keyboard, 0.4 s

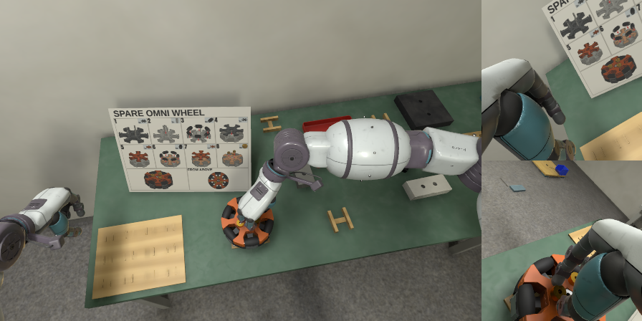R 18 801 280, -3 100 -2, -77 -4 -63, 1, tips 12 43 153, 32 73 155, 9 55 88. L -438 698 243, 0 100 0, 13 0 -99, 14, tips 21 -34 153, 23 -82 155, 8 -54 93. Base. Camera 1687, -3 86 51, 100 3 0

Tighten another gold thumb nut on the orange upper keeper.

R> x1 thumb 3 -5 1 index -6 5 2
